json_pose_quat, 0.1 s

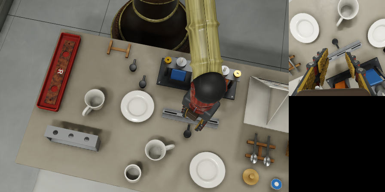R 621 539 178, -1 0 -100, -5 -100 0, 44. Camera 965 582 1221, -29 -19 -94, -57 82 0
{"arm": {"position": [0.621, 0.539, 0.178], "rotation": [0.001, 1.000, -0.026, -0.004], "gripper": 0.044}}

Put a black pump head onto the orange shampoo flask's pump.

{"arm": {"position": [0.628, 0.545, 0.132], "rotation": [0.000, 0.995, 0.096, 0.001]}}
